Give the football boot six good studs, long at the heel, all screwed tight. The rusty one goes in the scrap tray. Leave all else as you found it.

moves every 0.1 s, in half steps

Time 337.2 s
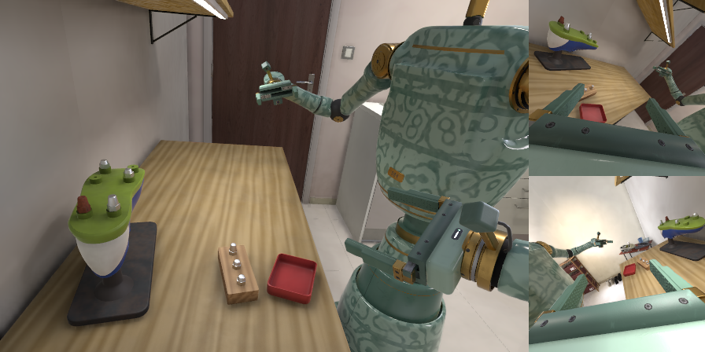C524 R512542500504507400404527498110e578560561 L541557350435515575565459564110e647538321

hold
B501500502
B504498506
R500500500 L500500500 B509497513
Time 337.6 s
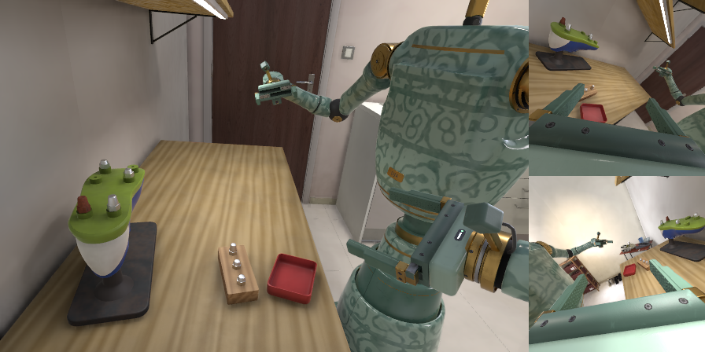C524 R510541498505507400404527497110e577560561 L541557349435515574564460565110e648538321

B514495520
B518494526
B521493531
B525492536
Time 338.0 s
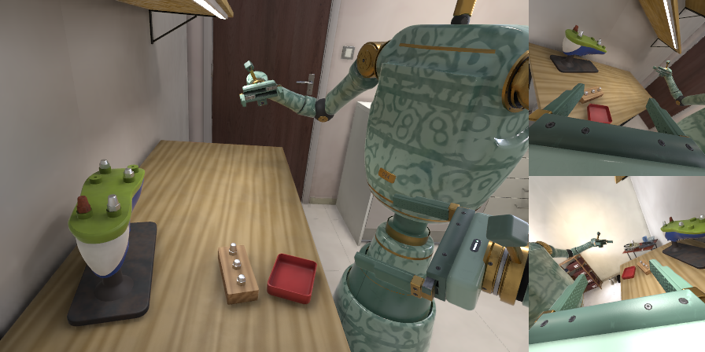C524 R498542489513507401404527489110e561560557 L542557342429515568559459570110e650538323

B528491540
B530490544
B531490546
B533490548
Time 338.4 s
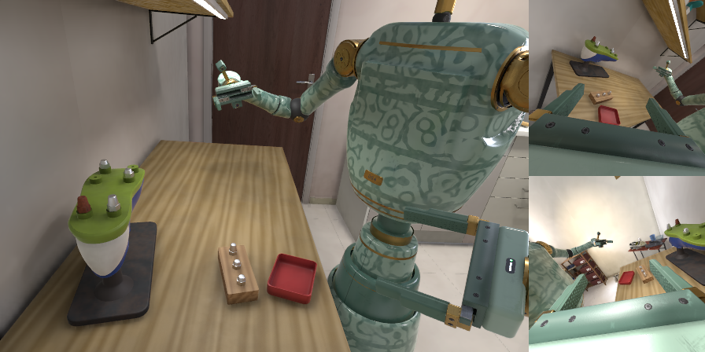C524 R481542471526507404407527477110e535560547 L543557331420515558549459577110e653538326

B534489548
B534489548
B532490547
B531491545
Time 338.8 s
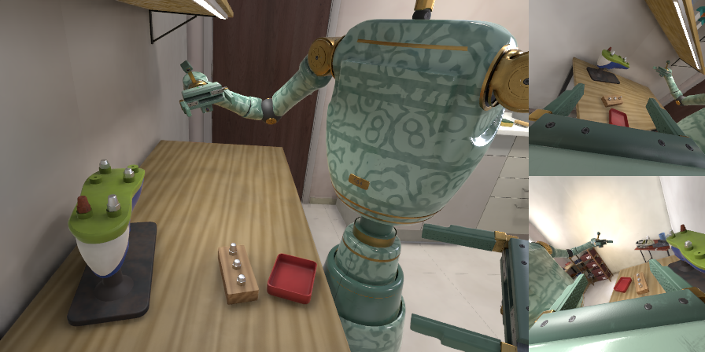C524 R465542449540507408411527463110e508560532 L546557320413515546537459583110e656538331

B529491542
B526491538
B523492534
B520493529
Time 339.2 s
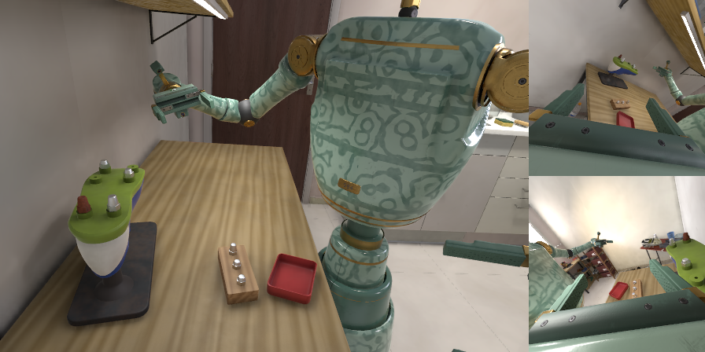C524 R455542431550507413416527454110e487560517 L550557311408515537528459587110e658538334

B516495523
B511496516
B507498510
hold
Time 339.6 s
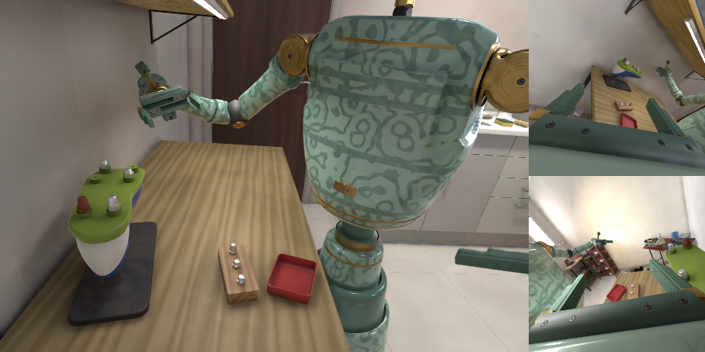C524 R451542423553507416418527450110e479560510 L552557308407515533524459588110e658538336

hold
hold
R500506500e496496508 L500506500
R498520500e493498520 L500520500e498524500
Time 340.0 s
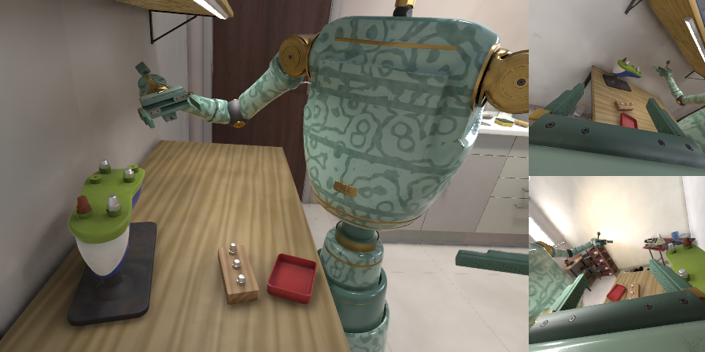C524 R452542423553507416418527450110e478559510 L552557308407515533524460588110e658539336

R498538500e491508524 L500538500e498542502
R500548500e491518520 L500550500e498552502
R500552500e495524516 L498552500e496554502
R500546500500500500500e495526512 L500544500e498548500
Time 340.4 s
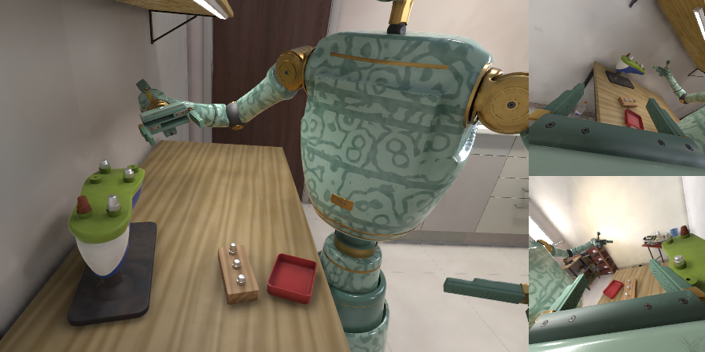C524 R451553423553507416418527450110e477562515 L552569308407515533524459588110e658549337

R502536502e494526510 L502536500e502542500
R502524502e494526508 L502526502e504536498
Re496512506 L500508502e502522500
hold
